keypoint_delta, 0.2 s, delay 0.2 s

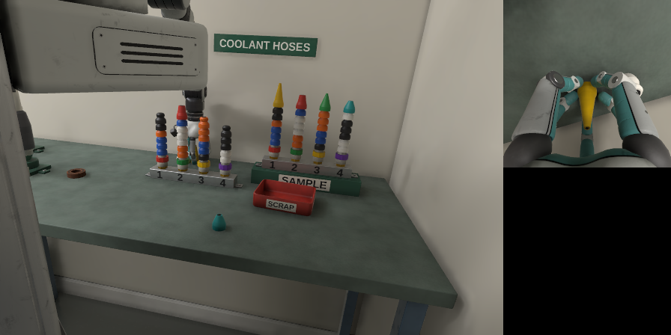R -192 356 1076, 0 100 0, 0 0 100, 35, tips 0 -24 147, 23 -8 147, 16 23 146, -15 21 147, -23 -7 147. Base. Camera 1231, 2 33 94, 100 -6 0

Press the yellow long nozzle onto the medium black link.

R500500500500500520500500479t500507499i492503498m495492499r505493498l508503498 B500500500
